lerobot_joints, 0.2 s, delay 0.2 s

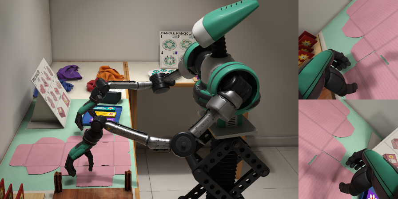R joints 45 38 -37 85 37 -75 30, 590 -259 842, -15 2 -99, 98 -8 -15, 50, tips 15 14 124, 21 80 126, 4 79 125, -12 80 122, -27 82 109. L joints 48 15 -28 72 23 -78 15, 627 160 842, -16 1 -99, -98 10 16, 50, tips 15 -15 124, 21 -80 126, 4 -80 125, -12 -80 122, -27 -82 109. Torso joints 268. Base. Camera 627 1631 1688, -17 -92 -35, -99 17 3
{"right_j1.pos": 45.2, "right_j2.pos": 37.9, "right_j3.pos": -37.1, "right_j4.pos": 84.6, "right_j5.pos": 36.8, "right_j6.pos": -74.8, "right_j7.pos": 30.4, "right_grip.pos": 52, "right_thumb_x.pos": 15.3, "right_thumb_y.pos": 14.2, "right_thumb_z.pos": 124.3, "right_index_x.pos": 20.9, "right_index_y.pos": 79.6, "right_index_z.pos": 125.6, "right_middle_x.pos": 4.1, "right_middle_y.pos": 79.4, "right_middle_z.pos": 125.0, "right_ring_x.pos": -12.4, "right_ring_y.pos": 80.3, "right_ring_z.pos": 121.7, "right_little_x.pos": -27.3, "right_little_y.pos": 81.8, "right_little_z.pos": 109.4, "left_j1.pos": 47.8, "left_j2.pos": 15.1, "left_j3.pos": -27.7, "left_j4.pos": 71.5, "left_j5.pos": 23.0, "left_j6.pos": -77.9, "left_j7.pos": 15.2, "left_grip.pos": 52, "left_thumb_x.pos": 15.3, "left_thumb_y.pos": -14.6, "left_thumb_z.pos": 124.3, "left_index_x.pos": 20.9, "left_index_y.pos": -79.5, "left_index_z.pos": 125.6, "left_middle_x.pos": 4.1, "left_middle_y.pos": -79.7, "left_middle_z.pos": 125.1, "left_ring_x.pos": -12.4, "left_ring_y.pos": -80.0, "left_ring_z.pos": 121.6, "left_little_x.pos": -27.4, "left_little_y.pos": -81.7, "left_little_z.pos": 109.4, "t1.pos": 267.7, "forward.pos": 0.0, "left.pos": 0.0, "turn_left.pos": 0.0}

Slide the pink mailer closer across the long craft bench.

{"right_j1.pos": 44.5, "right_j2.pos": 36.3, "right_j3.pos": -37.8, "right_j4.pos": 81.0, "right_j5.pos": 35.4, "right_j6.pos": -71.4, "right_j7.pos": 29.7, "right_grip.pos": 53, "right_thumb_x.pos": 15.4, "right_thumb_y.pos": 14.1, "right_thumb_z.pos": 124.3, "right_index_x.pos": 20.9, "right_index_y.pos": 79.5, "right_index_z.pos": 125.6, "right_middle_x.pos": 4.1, "right_middle_y.pos": 80.0, "right_middle_z.pos": 125.3, "right_ring_x.pos": -12.4, "right_ring_y.pos": 80.4, "right_ring_z.pos": 121.6, "right_little_x.pos": -27.1, "right_little_y.pos": 82.2, "right_little_z.pos": 108.7, "left_j1.pos": 47.3, "left_j2.pos": 14.2, "left_j3.pos": -28.1, "left_j4.pos": 67.7, "left_j5.pos": 22.3, "left_j6.pos": -73.8, "left_j7.pos": 14.5, "left_grip.pos": 52, "left_thumb_x.pos": 15.4, "left_thumb_y.pos": -14.6, "left_thumb_z.pos": 124.3, "left_index_x.pos": 20.9, "left_index_y.pos": -79.5, "left_index_z.pos": 125.6, "left_middle_x.pos": 4.1, "left_middle_y.pos": -79.9, "left_middle_z.pos": 125.3, "left_ring_x.pos": -12.4, "left_ring_y.pos": -80.5, "left_ring_z.pos": 121.6, "left_little_x.pos": -27.3, "left_little_y.pos": -81.6, "left_little_z.pos": 109.4, "t1.pos": 267.7, "forward.pos": 0.2, "left.pos": 0.2, "turn_left.pos": 0.0}
